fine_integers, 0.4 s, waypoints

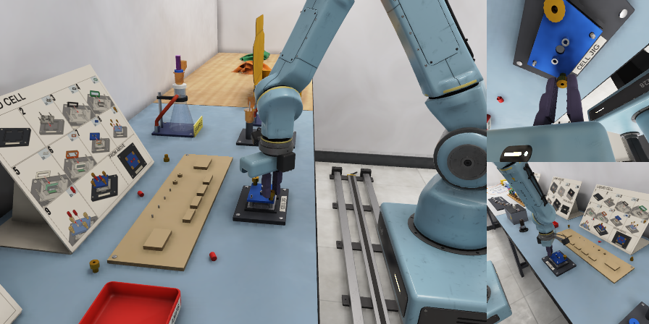R 424 -12 58, 0 -1 -100, -73 -69 1, 15. Base. Camera 381 765 459, 13 -91 -40, -99 -14 1
42440,-1153,5848,28775,-12368,114,1491,0,0,0

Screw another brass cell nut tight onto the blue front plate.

42448,-776,5743,24603,-19456,25,499,2,-9,1
